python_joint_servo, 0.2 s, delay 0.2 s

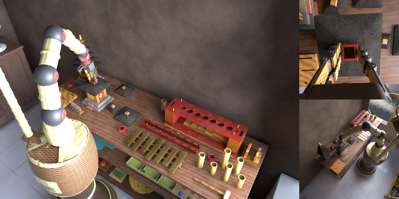R joints -16 15 34 90 -8 34 35, 617 147 233, 16 -4 -99, -21 -98 0, 39. Torso joints 244. Base. Camera -657 -854 1422, 68 29 -67, 37 -93 -2
arm.servo_j([-0.281, 0.257, 0.589, 1.563, -0.142, 0.585, 0.608])
arm.gripper.move(0.039)
torso.move(0.244)
base.move(0.000, 0.000, 0.000)

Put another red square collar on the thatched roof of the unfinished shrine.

arm.servo_j([-0.282, 0.265, 0.593, 1.560, -0.145, 0.576, 0.612])
arm.gripper.move(0.031)
